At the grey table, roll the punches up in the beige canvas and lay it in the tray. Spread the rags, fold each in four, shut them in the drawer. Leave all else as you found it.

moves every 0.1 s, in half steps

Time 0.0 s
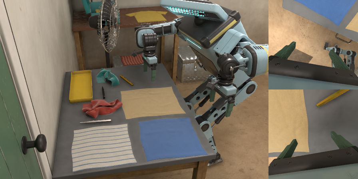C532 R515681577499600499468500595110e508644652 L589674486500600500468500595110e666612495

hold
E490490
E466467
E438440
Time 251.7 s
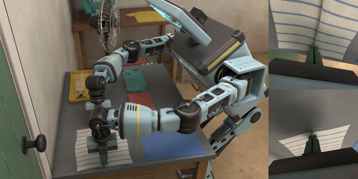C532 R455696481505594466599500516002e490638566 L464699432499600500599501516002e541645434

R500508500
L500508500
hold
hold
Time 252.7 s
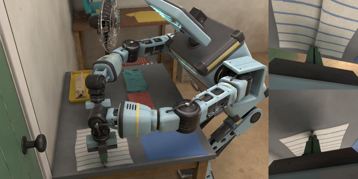C532 R455694481506594467599500516002e490637566 L464696432500600500599500516002e541643434

R506456506 L508452503
R506458506504500501500 L507454505
R506458508504500501500 L508456507
R511458512506498500500 L511456510
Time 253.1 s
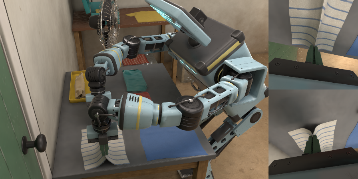C532 R456685482505595469599500516002e490631567 L465686433500600500599500516002e542639433

R516454516510500501500 L516452514
R524454523512500502500 L525452519
R532454530512500502500 L532452528e525476477
R538452537513500500500 L539452535
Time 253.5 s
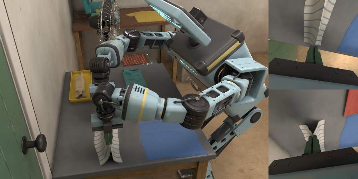C532 R461675487504597477599500517002e490623571 L471675437500600500599500516002e546634429

R543450541513500500500 L544452539
R549450543512500502500 L549454543
R547454542512500502500 L547456542e523474483
R531472528e505468521 L531472528e517476493
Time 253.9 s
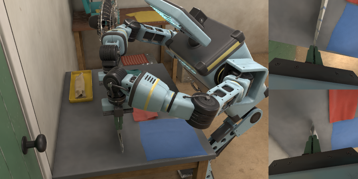C532 R471664496502599485599501516002e490612579 L481665447500600500599500516002e552630424

R509492510
R498500499
hold
hold
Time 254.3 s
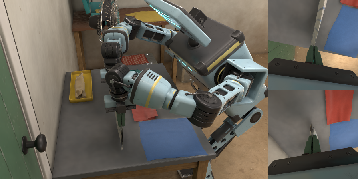C532 R473663498502599486599500516002e490610580 L482664448501600500599499516002e552628424

hold
hold
hold
hold
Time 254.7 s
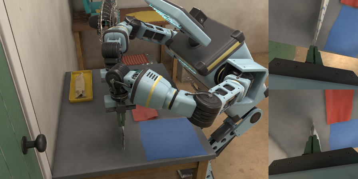C532 R473663498502599486599500516002e490610580 L482664448501600500599499516002e552628424

hold
hold
hold
hold
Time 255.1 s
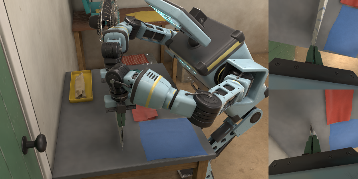C532 R473663498502599486599500516002e490611580 L482664448501600500599499516002e552628424

hold
hold
hold
hold
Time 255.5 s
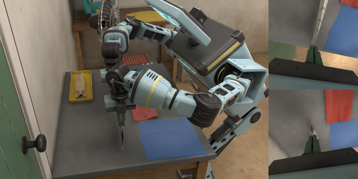C532 R473663498502599486599500516002e490611580 L482664448501600500599499516002e552628424

hold
hold
hold
hold
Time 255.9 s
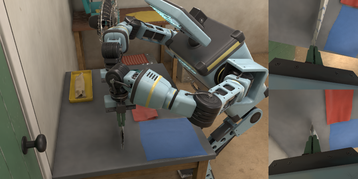C532 R473663498502599486599500516002e490611580 L482664448501600500599499516002e552628424

hold
hold
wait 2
B498501499
B490504494
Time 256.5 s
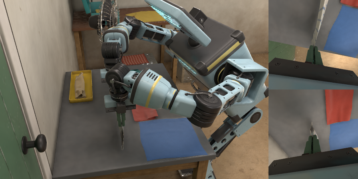C532 R473663498502599486599500516002e491611580 L482664448501600500599499516002e553628424

B478510486
B465517477
B455522471
B450524467
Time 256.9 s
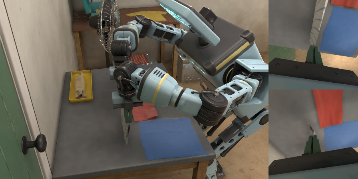C532 R482663503502599486599500511002e508611585 L489664453501600500599499511002e560628426

B449524467
B453522469
B461519474
B473513482
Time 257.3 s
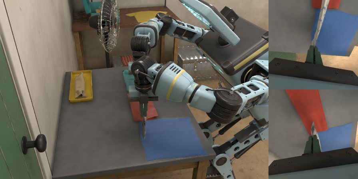C532 R502662513500599486600500502002e534610592 L504663462500600500600500501002e571628428

B486507491
hold
hold
hold
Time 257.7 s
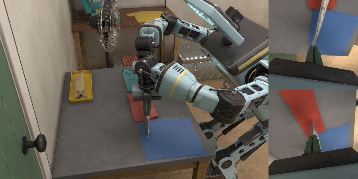C532 R507663514500599486600500499002e538611592 L507664464501600500600499499002e572628428

hold
hold
hold
hold
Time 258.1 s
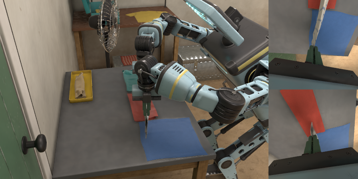C532 R507663514500599486600500499002e538611592 L507664464501600500600499499002e572628428

hold
hold
R524500537503498496500 L530500537501498496500e503490496
R549500571503496492500 L561500573501496492500
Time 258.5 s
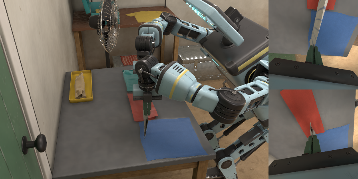C532 R509663517501599487600499500002e538610596 L510664467502600500600498500002e573628428

R557496585504496490500 L569498587499496492500
R557498583506494491500 L567498582502496490500
R552500576506494489500 L564500576502496490500
R549500571506496489500e502500537 L561502573502496490500e491480517
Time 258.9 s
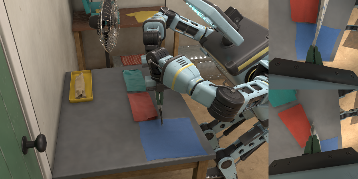C532 R519663533507599490600494503002e539608614 L523664482507600501600493503002e572627430

R547498569506496491500e514494563 L559502571502496490500e491476519
R546498564504494490500e510506562 L556498566502496490500
R541498558504494490500e503522553 L551498561502496490500
R537502555506494491500 L547502557502496490500
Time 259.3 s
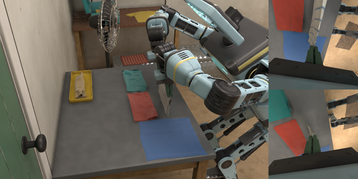C532 R531662549515599494599486507002e541610627 L537664499515599502599485506002e569624434

R536500551506496491500 L544500554502496490500
R535500546504496490500 L542500550502496490500
R532500542504494490500 L537500543500494490500
R528500537506494489500 L534500538500494490500
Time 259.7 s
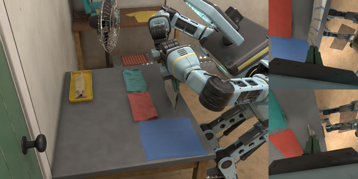C532 R538663559521598498597479510002e543612636 L546664510522598503597478510002e566623439

R525500533506494491500 L529500531502496490500
R524500528504496490500 L526502527501496492500
R520500524504496490500 L524502524501496492500e494498513
R517500517506494491500e503498505 L521500520502496490500e494494509
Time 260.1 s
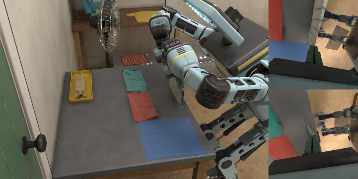C532 R543663566528596502595472513002e544613640 L552664516528596504595472513002e564623443

R514498513506494491500 L516500513502496490500e497500506
R511500508504496490500 L513500508501496492500
R510510504504498490500 L512510504501496492500
R508518501503498492500 L508518501501498492500
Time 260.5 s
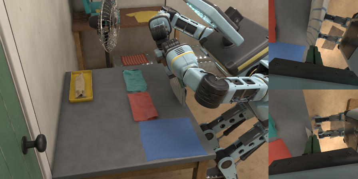C532 R546663568535594506592465515002e544613640 L556665518534594506593465516002e563624444

R506528501501500494500 L504528501501500492500
R502534500501500494500 L502534500501500492500
R494534499501500492500 L492534499502500490500
R482532497502500488500 L481532495502500490500
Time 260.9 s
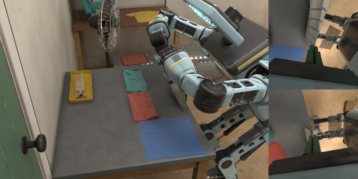C532 R546670568540591507590460515002e542618639 L556671518540591507590459515002e562630443

R468532495502500488500e487514482 L469532493502500488500
R459532493502500488500e486508473 L459532493502500488500
R455532492502500488500e483516469 L457534493502500488500
R457534493502500488500 L457534493502500488500
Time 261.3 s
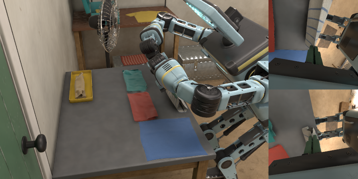C532 R538677567549587508586451514002e539621633 L547679517549587508586451515002e560636446

R461534493502500490500 L461532493502500490500
R464534494502500490500 L464534494500500490500
R466534494502500490500 L466534494502500490500
R468534495502500490500 L468532495502500490500
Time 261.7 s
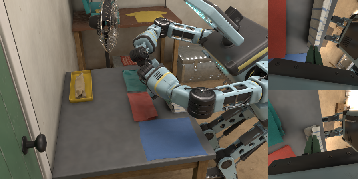C532 R529685565556583509581444514002e535628627 L539686516556582510581443514002e558642451

R472530495502500490500 L470530495502500490500
R474528496502500490500 L474528496501500492500e489510527
R478526498501500494500 L478526496501500494500e492500523
R480524497501500496500 L481522495501500496500e492494521
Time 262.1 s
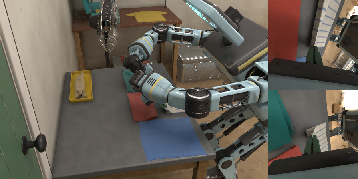C532 R524691564561578510577438513002e533634621 L533692515561578510577438513002e556644457

R484520497501500496500 L486520498501500496500e493500519
R488518498501500496500 L488518498501500496500
R494510499500500498500
L498504500
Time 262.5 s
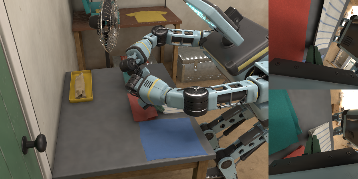C532 R521695564563577510576436513002e532637618 L530696514563577511576436513002e555645460

hold
R500500500 L500500498
hold
hold
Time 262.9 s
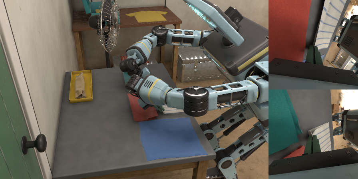C532 R521695564563577510576436513002e532637618 L530696514563577511576436513002e555645460

R498498500500500498510 L498498500500500498510
R494496499500500498509 L496496499500500498509
hold
L500498500
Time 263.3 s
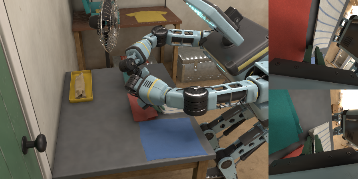C532 R520694563564576510575435513011e532637617 L530696514564576511575435513011e555645460

hold
hold
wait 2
R494494499499498506503 L492494499497500506503
R486488498498498512506 L484488497496500512506
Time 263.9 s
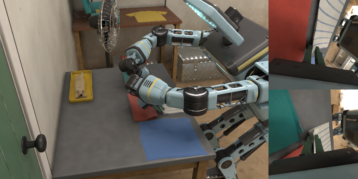C532 R520694563563577511576436513012e532636617 L530695514563577511576436513011e555645460

R484482497497500516500 L482484497498500514500
R487480496497500516504 L485478493497500516504
R489470478496500522500 L490468476496500522500
R493460458495500528503e505454493 L495460457495500530503
